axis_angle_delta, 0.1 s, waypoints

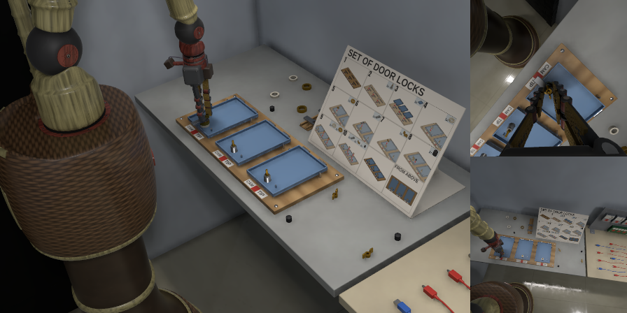R 394 175 890, 0 0 -100, 53 85 0, 20. Base. Camera 86 -1443 1959, 19 77 -61, 95 -31 -10

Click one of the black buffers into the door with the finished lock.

position: 0.1 0.0 0.0; rotation: 0.95 -0.29 0.09 0.4; gripper: 2.6
base: 0.0 0.0 0.0
